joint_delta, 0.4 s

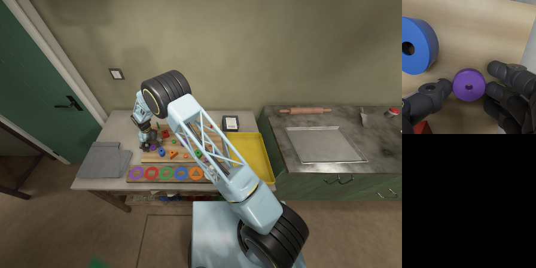R joints -42 58 3 82 -3 39 -51, 613 541 39, -1 1 -100, -12 99 1, 44, tips 0 -35 175, 30 32 178, 0 33 178, -30 33 178. Torso joints 630. Base. Camera 15 203 925, 62 0 -78, 0 -100 0

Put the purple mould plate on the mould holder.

R502493503504501501499484t500504500i500498500m500496499r500496500 B500500500
